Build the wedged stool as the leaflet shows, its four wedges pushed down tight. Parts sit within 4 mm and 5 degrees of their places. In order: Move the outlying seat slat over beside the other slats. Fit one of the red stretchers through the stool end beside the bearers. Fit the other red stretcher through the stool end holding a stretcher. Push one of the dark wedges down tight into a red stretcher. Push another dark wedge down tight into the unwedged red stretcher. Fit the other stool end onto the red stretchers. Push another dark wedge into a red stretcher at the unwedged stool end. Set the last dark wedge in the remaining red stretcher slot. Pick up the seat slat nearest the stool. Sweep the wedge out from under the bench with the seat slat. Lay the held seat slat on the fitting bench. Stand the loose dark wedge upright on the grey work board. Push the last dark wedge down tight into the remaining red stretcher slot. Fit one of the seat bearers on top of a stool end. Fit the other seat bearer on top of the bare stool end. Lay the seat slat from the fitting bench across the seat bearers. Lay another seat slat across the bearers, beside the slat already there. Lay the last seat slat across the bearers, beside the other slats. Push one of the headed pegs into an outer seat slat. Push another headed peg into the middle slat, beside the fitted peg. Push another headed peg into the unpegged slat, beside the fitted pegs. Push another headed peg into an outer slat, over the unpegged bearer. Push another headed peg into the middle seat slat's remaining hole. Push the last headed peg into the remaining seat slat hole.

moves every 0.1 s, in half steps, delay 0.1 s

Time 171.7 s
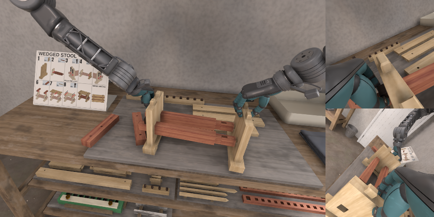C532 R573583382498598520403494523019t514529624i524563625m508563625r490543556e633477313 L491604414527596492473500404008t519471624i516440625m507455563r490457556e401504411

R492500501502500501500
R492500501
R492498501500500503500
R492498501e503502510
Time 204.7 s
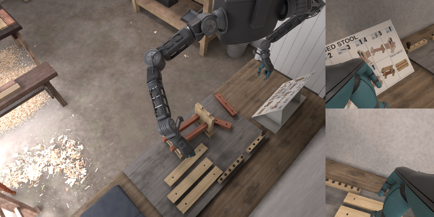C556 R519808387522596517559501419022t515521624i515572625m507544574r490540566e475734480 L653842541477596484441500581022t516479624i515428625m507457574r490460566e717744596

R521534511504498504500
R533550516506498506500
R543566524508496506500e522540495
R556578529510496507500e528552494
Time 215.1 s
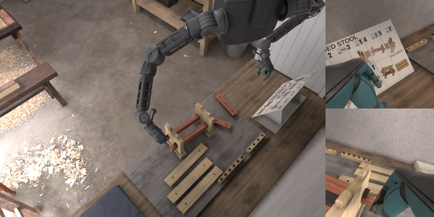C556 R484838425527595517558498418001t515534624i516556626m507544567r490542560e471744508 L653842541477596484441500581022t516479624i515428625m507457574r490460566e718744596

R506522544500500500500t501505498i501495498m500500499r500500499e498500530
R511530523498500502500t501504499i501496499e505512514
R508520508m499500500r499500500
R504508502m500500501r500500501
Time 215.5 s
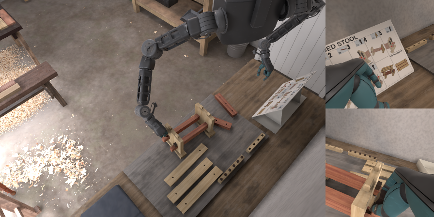C556 R485843433526595516558498418001t516534624i516556625m507544567r490542559e471745513 L653842541477596484441500581022t516479624i515428625m507457574r490460566e717744596

Rt500504499
hold
Rt500506498i500495498
R500502500t501507498i501494498m500500499r500500499
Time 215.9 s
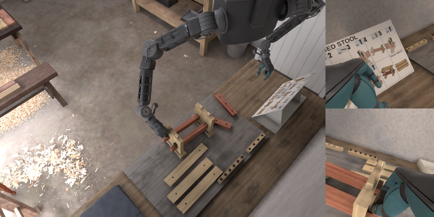C556 R485843434526595516558498418001t515534624i517556626m507544568r490542560e471745513 L653842541477596484441500581022t516479624i515428625m507457574r490460566e717744596

R502502502498500502500i501493498m500500498r500500498
R502504502496500504500
R502504502496500504500m500500498r500501498
R504506502496498504500t501507498
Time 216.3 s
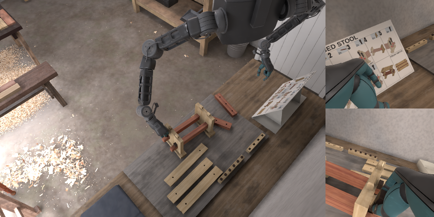C556 R485844434524596515558498418001t515534624i517555626m507544566r490542558e471745514 L653842541477596484441500581022t516479624i515428625m507457574r490460566e717744596

R504504502496498504500
hold
R500500500
R500504500
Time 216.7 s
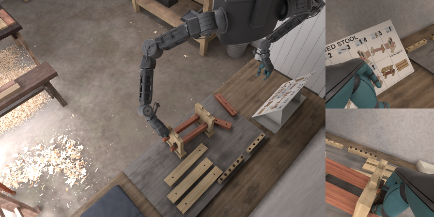C556 R486844434522597513559498419001t515534624i516555626m507544565r490543557e471745515 L653842541477596484441500581022t516479624i515428625m507457574r490460566e717744596

R500506498
R502508498
R502508498
R500508500
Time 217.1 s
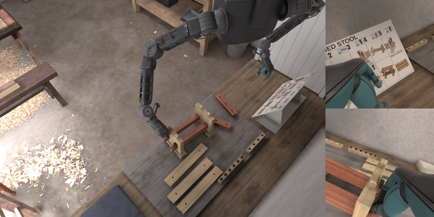C556 R486846434522597513559498419001t515534624i516555626m507544565r490543557e471746514 L653842541477596484441500581022t516479624i515428625m507457574r490460566e717744596

R500508500
R500508500
R500508502
hold
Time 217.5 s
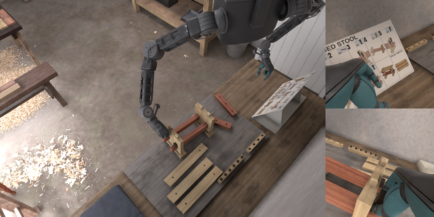C556 R486847433522597513559497419001t516534624i516555626m507544565r490543557e472747514 L653842541477596484441500581022t516479624i515428625m507457574r490460566e717744596

R500504502t501508498i501492497m500500499
Rt501510497i501490496m500501498r500500499
Rt501511497i502489496
R500500500t501513496i502488495
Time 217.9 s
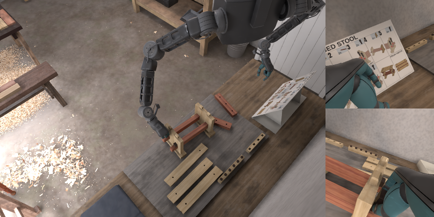C556 R486848434522597513559497419000t516534624i516555625m507545564r490543557e472748514 L653842541477596484441500581022t516479624i515428625m507457574r490460566e717744596

R500494500i502488496
R500488500t501509498i501491497r499501499
R500482498t501505499i501495499
R500482498t501503499i501496499m500499501r500500501
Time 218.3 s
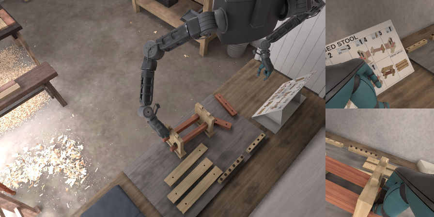C556 R486846434522597513559498419001t515535624i516555626m507545563r490543556e471746514 L653842541477596484441500581022t516479624i515428625m507457574r490460566e717744596

R500490500m500499502r500499503
Rm500499503r500498503
Rm500499503r500499503
hold
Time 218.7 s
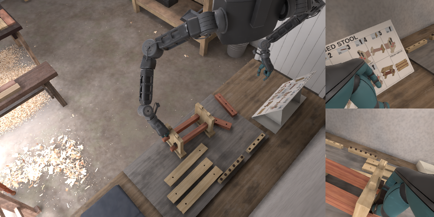C556 R486844434522597513559498419001t516534624i517556626m507544566r490542559e471745515 L653842541477596484441500581022t516479624i515428625m507457574r490460566e717744596

hold
hold
R500498500498502498500
R498496502496502496500
R496496502494502496500
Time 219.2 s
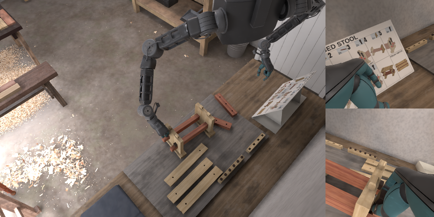C556 R486844434523597511558496419001t516534624i517556626m507544567r490542560e471745516 L653842541477596484441500581022t516479624i515428625m507457574r490460566e717744596

R496496502494502496500
R498496500494502496500
R498498502496502496500
hold
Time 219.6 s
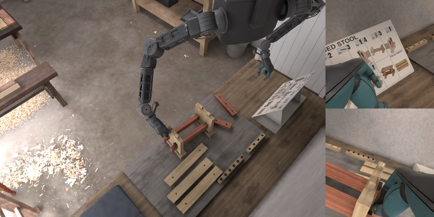C556 R485843434526596507556491418001t516534624i517556626m507544567r490542560e472747518 L653842541477596484441500581022t516479624i515428625m507457574r490460566e717744596

R500498500498500498500
hold
R500500500
Rt500506499i500495498m500500501
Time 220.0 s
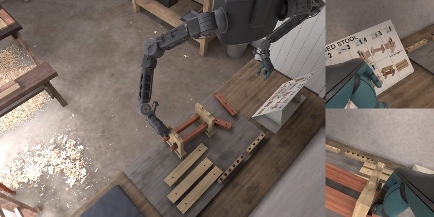C556 R485843434527596506556490418001t516534624i517556626m507544567r490542560e472747519 L653842541477596484441500581022t516479624i515428625m507457574r490460566e717744596

R502502500t500507499i500494498m500501500r500500499
R502502500498500502500t501508498i501493498m500501499
R502502500t501507498m500501498r500500498
R502502502498500502500
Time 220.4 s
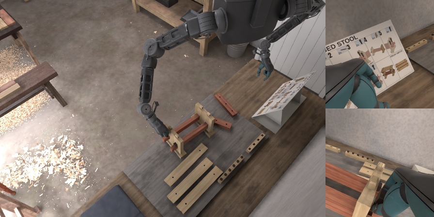C556 R486843434526596506556489418001t516535624i516556626m507545566r490542559e472748519 L653842541477596484441500581022t516479624i515428625m507457574r490460566e717744596

R502502500m500500498
hold
R500504500
R500506500
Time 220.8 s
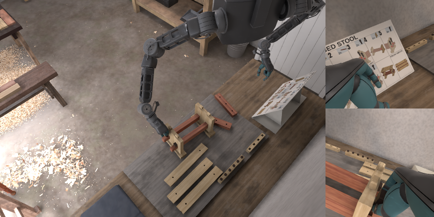C556 R486844434526597505557489418001t515534624i516555626m507545565r490542558e472748519 L653842541477596484441500581022t516479624i515428625m507457574r490460566e717744596

R502508498
R502508498
R500508498
R500508500
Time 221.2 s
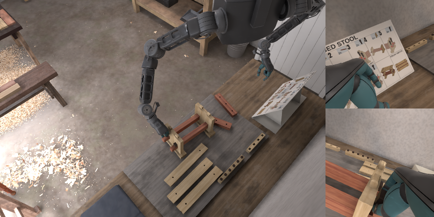C556 R486846433526597505557489418001t515534624i516555626m507545565r490542558e473749518 L653842541477596484441500581022t516479624i515428625m507457574r490460566e717744596

R500506498
R500506500
R500504500
hold
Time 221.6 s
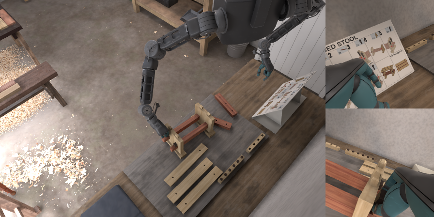C556 R486847433526597505557489418001t516534624i516555626m507545565r490542558e474750518 L653842541477596484441500581022t516479624i515428625m507457574r490460566e717744596

hold
Rt500504499i500497499
Rt500501500i500500501
Rt500498500i500502500
Rt500496500i500503499
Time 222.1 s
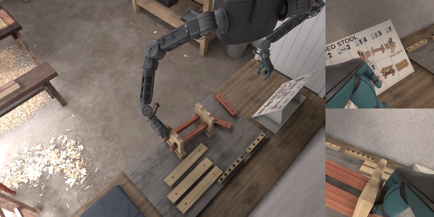C556 R486847433526597505557489418003t515533624i516558627m507545564r490542558e474750518 L653842541477596484441500581022t516479624i515428625m507457574r490460566e717744596

Rt500489500i499511498m500500502r500499502
Rt500486499i499518497m500499505r500499505
Rt500492500i499514499m500500503r500499506
Rt500498500i500505500m500498504r500499505
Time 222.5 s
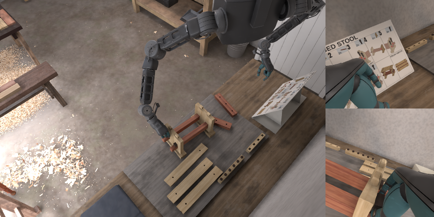C556 R486847433526597505557489418023t515520624i515573625m507544568r490541563e474750518 L653842541477596484441500581022t516479624i515428625m507457574r490460566e717744596

Rm499500505r500500503
Rm499500505r500500502
R498490500502498502500e490482495
R496472498508498504500m500500502
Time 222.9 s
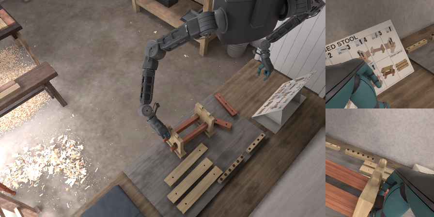C556 R486846433525597506557490418020t515522624i515572625m506543573r490540566e473749518 L653842541477596484441500581022t516479624i515428625m507457574r490460566e717744596

R496458496512496503500
R498454496514496503500
R500462498512496501500t500505500i500496500
R500474498508498502500
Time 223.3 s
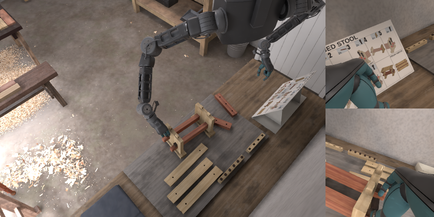C556 R485838433522596515559499419019t515523624i515571625m506543574r490540566e468740515 L653842541477596484441500581022t516479624i515428625m507457574r490460566e717744596

R500486500i500496500
R500490500t500504500i500496500
R498490500t499504500i499496500
R500488500t500504500i500496500
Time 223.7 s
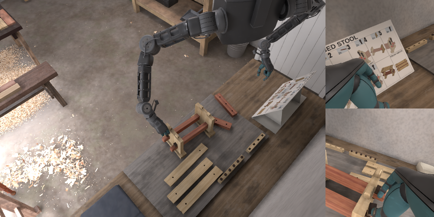C556 R485835433522596516559500420010t515529624i515566625m506543574r490540566e467737514 L653842541477596484441500581022t516479624i515428625m507457574r490460566e717744596

Rt500504500i500495500
Rt500504500i500495500
R500498500t500504500i500495500
Rt500504500i501495500
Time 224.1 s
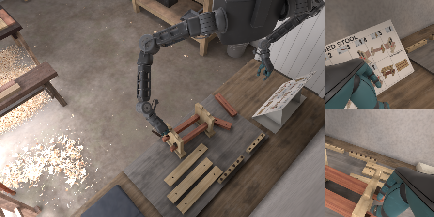C556 R485834433522596516559500420003t515533624i515561626m506543574r490540566e467736515 L653842541477596484441500581022t516479624i515428625m507457574r490460566e717744596

R500500500t500504500i501495500
Rt500504500i501495500
Rt499504500i500495500
Rt499504500i500495500
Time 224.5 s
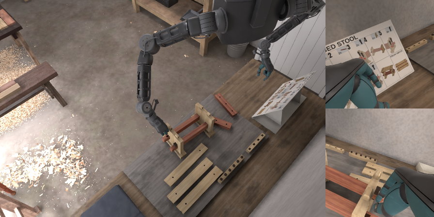C556 R485834433522596516559500420000t515538624i516555626m506543574r490540566e467736515 L653842541477596484441500581022t516479624i515428625m507457574r490460566e717744596

R498504500t500505500i500496500
R496512498500500498500t501503499i501496499
R496518498t501512496i502487496m500500498r500500499e503512490
R502522500t501508497i502491497m500500497r500500497
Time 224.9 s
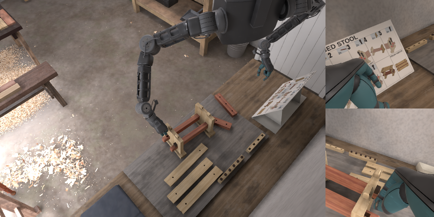C556 R485836433523596516559499420000t515541624i517552626m506543574r490540566e468738514 L653842541477596484441500581022t516479624i515428625m507457574r490460566e717744596

R502524502t500505498i501494498m500500497
R504526504t501505499m500500497r500500497
R504526504t501504499i501496499m500500497r500500497
R506524502r500501498
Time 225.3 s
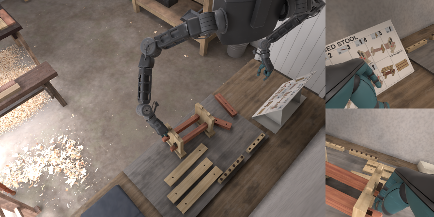C556 R486841434523596516559499420000t515540625i517552626m506543570r490540562e469742513 L653842541477596484441500581022t516479624i515428625m507457574r490460566e718744596

R506522504
R504520504t500504498i500495498
R502516502
R502514500
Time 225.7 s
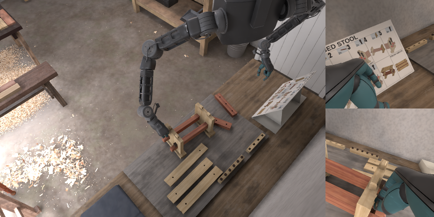C556 R487845434523596516560499420000t515540624i517551625m506543569r490541561e471745513 L653842541477596484441500581022t516479624i515428625m507457574r490460566e718744596

R500512500i501496499
R500512502
R500510500
R500510500
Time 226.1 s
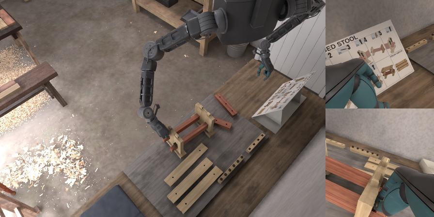C556 R487848434523596516559499420000t515540624i517551626m506543569r490541561e472747512 L653842541477596484441500581022t516479624i515428625m507457574r490460566e718744596

R500510500
Ri500497499
hold
Rt500504499
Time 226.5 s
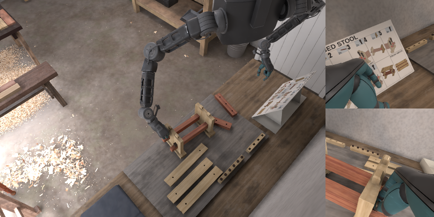C556 R487849434523596516559499420000t514540624i517551625m506543569r490541561e473749512 L653842541477596484441500581022t516479624i515428625m507457574r490460566e718744596

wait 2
R500502500t501504498
R500506500
R500508500
R500508500i501498499
Rt500504499
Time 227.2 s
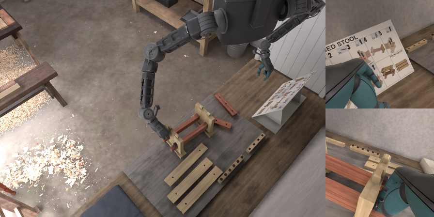C556 R487850434523596516560499420000t515539624i517550625m506543569r490541561e473750512 L653842541477596484441500581022t516479624i515428625m507457574r490460566e718744596

hold
hold
R489490489i500501500
R481480475
R476474465t500504498
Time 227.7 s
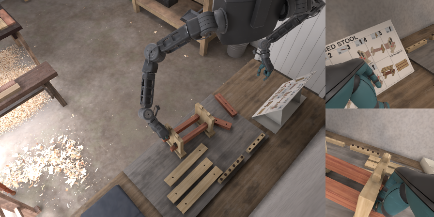C556 R486849433523596516559499420000t515538624i518549625m506543569r490541561e473750510 L653842541477596484441500581022t516479624i515428625m507457574r490460566e718744596

R476476465
R476478467e498490470
R478476467e500490470
R480478469498496504500
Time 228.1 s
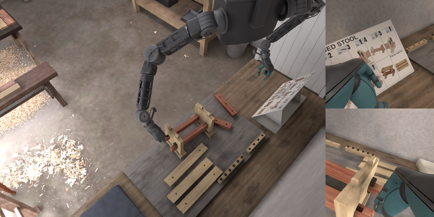C556 R481845426523596516560499420000t515538624i518549625m506543569r490541561e473748504 L653842541477596484441500581022t516479624i515428625m507457574r490460566e718744596

R485482475494492506500
R487484477492488508500
R487484477491486511500
R487484475491484511500
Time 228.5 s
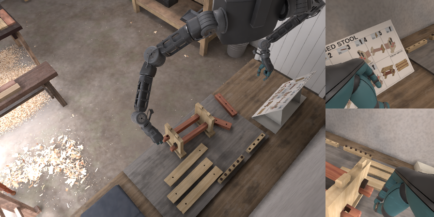C556 R477841420517598514565499424000t515538624i518549625m506543569r490541561e474747501 L653842541477596484441500581022t516479624i515428625m507457574r490460566e717744596

R487482477491484511500
R485482475491486511500
R485482475491486511500
R487484475491486511500
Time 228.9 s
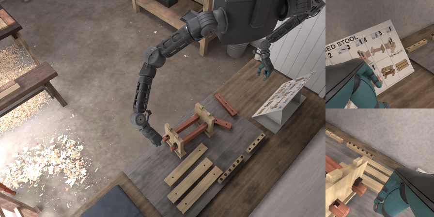C556 R473837414508599507574499432000t515538623i518549625m506543569r490541561e474746498 L653842541477596484441500581022t516479624i515428625m507457574r490460566e717744596

R487482475491486511500
R489484479490486509500i500502500
R489488483492488508500
R493494488
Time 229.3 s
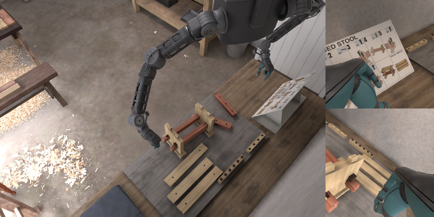C556 R471834409501600501580500440000t515538623i518549625m506543569r490541561e474745495 L653842541477596484441500581022t516479624i515428625m507457574r490460566e717744596

R498498496498498502500
hold
R500500500
Rt500503499
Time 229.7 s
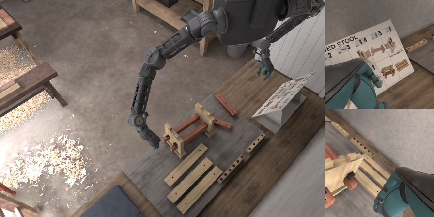C556 R470833408500600500580500441000t515538623i518549625m506543569r490541561e474745495 L653842541477596484441500581022t516479624i515428625m507457574r490460566e717744596

Ri500502500
Ri500502500e494486494
Ri500502500e489476491
Ri500502500e489472489
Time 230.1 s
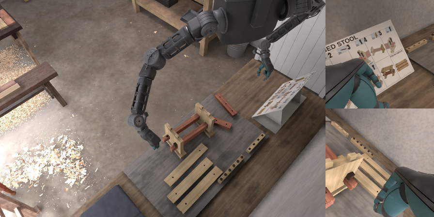C556 R470833408500600500580500441000t514538624i518549625m506543569r490541561e473743494 L653842541477596484441500581022t516479624i515428625m507457574r490460566e717744596

Ri500502500e491474488
R500500500i500502500e493474488
Ri500502500e493476486
R492498506500502500500i500502500
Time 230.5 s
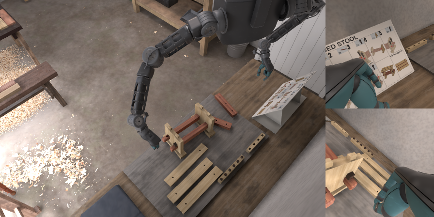C556 R470833408500600500580500441000t514538624i518549625m506543569r490541561e472738491 L653842541477596484441500581022t516479624i515428625m507457574r490460566e718744596

R481498523500504500500i500502500
R464498542500506500500i500502500
R449498559500510500500i500502500
R438498570500512500500i500502500
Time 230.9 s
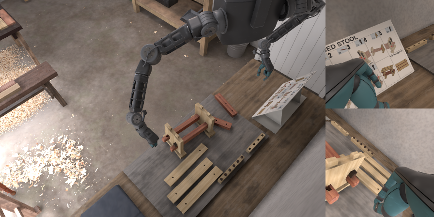C556 R465833414500600500578500438000t514538624i518549625m506543569r490541561e468732495 L653842541477596484441500581022t516479624i515428625m507457574r490460566e718744596

R434498574500512500500i500502500
R436498574500512500500i500502500
R438500574500512500500i500502500
R438500574500512498500i500502500e492494542
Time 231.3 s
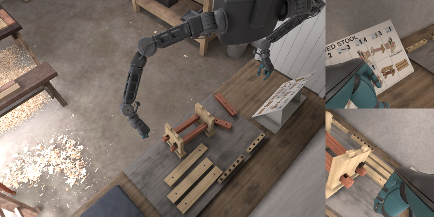C556 R451832429500600500572500431000t514538624i518549625m506543569r490541561e465724501 L653842541477596484441500581022t516479624i515428625m507457574r490460566e718744596

R434500578500512498500i500502500e495518560
R431500584502514500500t500504499i500502500e500528572
R427498584502516500500e504536568
R426498582500514500500e509538560
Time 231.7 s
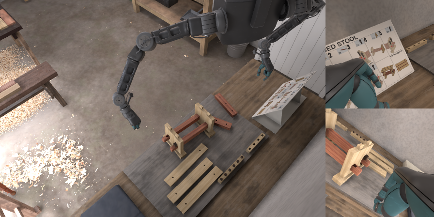C556 R437832445500600500565500424000t514538624i519549625m506543569r490541561e465729514 L653842541477596484441500581022t516479624i515428625m507457574r490460566e717744596

R428500582500514500500e515540551
R430498582500514500500e516542539
R428498582500514500500e519542521
R430498580500514500500e516536501
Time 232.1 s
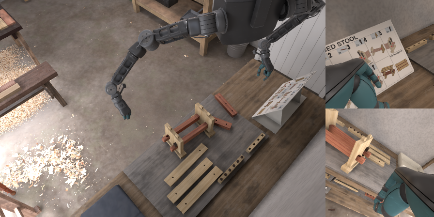C556 R422831462501600500557499418000t515538624i519549625m506543569r490541561e468738522 L653842541477596484441500581022t516479624i515428625m507457574r490460566e718744596

R438500574502514500500i500502500
R445500563502512502500i500502500
R459498546502508502500i500502500
R474496532500506502500i500502500e503510442
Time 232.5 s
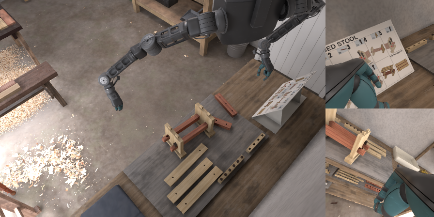C556 R410831477500600500549500413000t515538624i519549625m506543569r490541561e470743515 L653842541477596484441500581022t516479624i515428625m507457574r490460566e718744596

R487496517i500502500e502502464
Ri500502500e499498488
Ri500502500
Ri500502500
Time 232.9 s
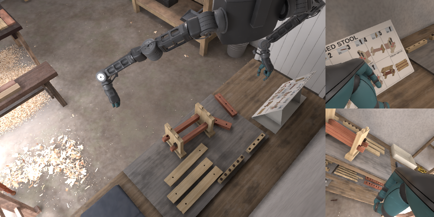C556 R407831480500600500547500412000t515538624i519549625m506543569r490541561e470743511 L653842541477596484441500581022t516479624i515428625m507457574r490460566e717744596

Ri500502500
Ri500502500
Ri500502500
R504500498500498500500t500500499i500505501e495494522
R516498495502496498500t499484502i498521504m500500502r500499502e489480559
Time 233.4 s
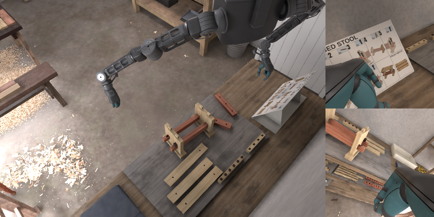C556 R407831480500600500548500412000t514538624i519549625m506543569r490541561e470742512 L653842541477596484441500581022t516479624i515428625m507457574r490460566e717744596

R528494494502496496500t500467501i499535503m500500505r500499505e488472577
R544488492502494496500t500464500i497538500m500500505e493466583
R561480487504492496500t500476498i498528497e499468586
R577474484504488496500t500490499i498514497e507476588
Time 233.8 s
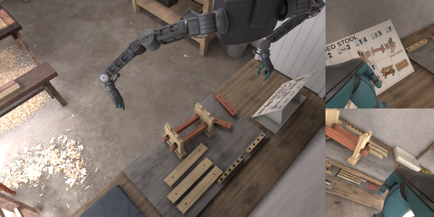C556 R416828478502600503552501414047t514503624i516587628m506543574r490540565e468736529 L653842541477596484441500581022t516479624i515428625m507457574r490460566e717744596

R591470481504486494500e515490581
R599468478504486492500t501501500i500500499e522502571
R603468478506486492500e529518560
R603468478506486492500e531528548
